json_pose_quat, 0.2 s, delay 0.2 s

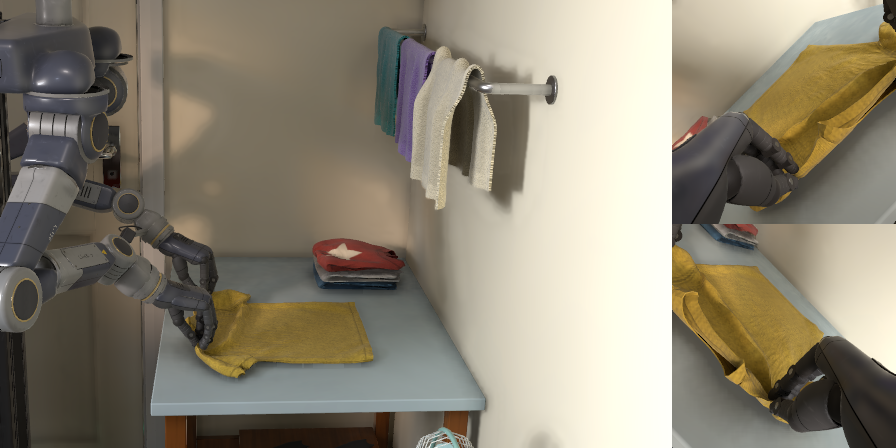R 281 -93 39, 23 6 -97, 93 26 24, 0, tips 15 39 125, 22 48 125, 7 49 127, -13 47 122, -28 49 109. L 281 125 39, 24 -7 -97, -93 28 -25, 0, tips 15 -40 125, 22 -52 126, 4 -49 125, -13 -47 122, -27 -49 110. Base. Camera 312 -1672 740, 13 95 -29, 99 -12 5
{"right": {"position": [0.281, -0.093, 0.039], "rotation": [0.076, 0.599, 0.791, 0.095], "gripper": 0.000, "thumb": [0.015, 0.039, 0.125], "index": [0.022, 0.048, 0.125], "middle": [0.007, 0.049, 0.127], "ring": [-0.013, 0.047, 0.122], "little": [-0.028, 0.049, 0.109]}, "left": {"position": [0.281, 0.125, 0.039], "rotation": [0.075, -0.593, 0.795, -0.100], "gripper": 0.000, "thumb": [0.015, -0.040, 0.125], "index": [0.022, -0.052, 0.126], "middle": [0.004, -0.049, 0.125], "ring": [-0.013, -0.047, 0.122], "little": [-0.027, -0.049, 0.110]}, "base": [0.000, 0.000, 0.000]}

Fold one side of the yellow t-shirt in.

{"right": {"position": [0.276, -0.094, 0.027], "rotation": [0.082, 0.594, 0.793, 0.109], "thumb": [0.019, 0.074, 0.107], "index": [0.019, 0.031, 0.117], "middle": [0.005, 0.038, 0.120]}, "left": {"position": [0.277, 0.126, 0.027], "rotation": [0.085, -0.586, 0.798, -0.113], "thumb": [0.019, -0.075, 0.107], "index": [0.019, -0.031, 0.116], "middle": [0.005, -0.040, 0.120]}}
